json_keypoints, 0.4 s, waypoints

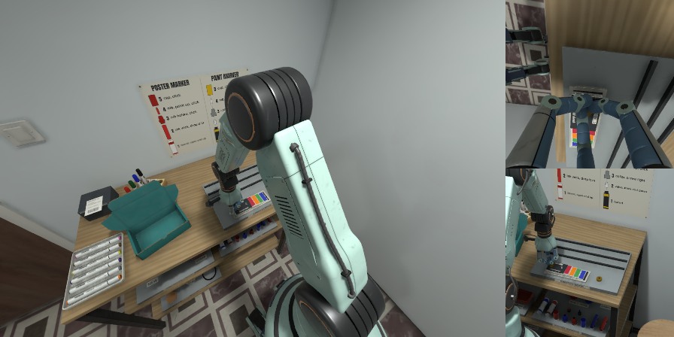R 412 -26 59, 0 -1 -100, 85 -53 1, 2, tips 0 -4 140, -5 8 137, -10 -8 138. Base. Camera 36 160 712, 55 -45 -70, -63 -78 0
{"arm": {"points": [411.4, -25.4, 179.5, 402.4, -20.6, 59.4, 421.3, -32.3, 59.6], "thumb": [0.0, -4.2, 140.1], "index": [-5.3, 8.5, 137.2], "middle": [-10.0, -8.4, 137.7]}, "base": [0.0, 0.0, 0.000]}

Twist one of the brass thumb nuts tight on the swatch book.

{"arm": {"points": [409.8, -27.3, 179.2, 401.0, -22.0, 59.1, 419.2, -34.7, 59.3], "thumb": [0.0, 5.1, 134.9], "index": [-11.3, -6.5, 130.2], "middle": [8.5, -5.0, 130.3]}, "base": [0.0, -0.1, 0.000]}
